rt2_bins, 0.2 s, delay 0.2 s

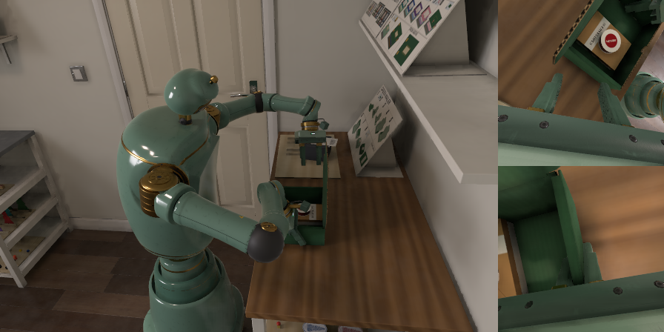R 468 -67 19, 47 0 -88, 0 -100 0, 9. L 494 223 149, 5 -50 -87, -91 -39 17, 53. Base. Camera 485 -972 845, -16 85 -51, 99 15 -7

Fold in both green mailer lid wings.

0 128 128 128 128 128 128 255 142 138 126 111 112 102 133 128 128 128
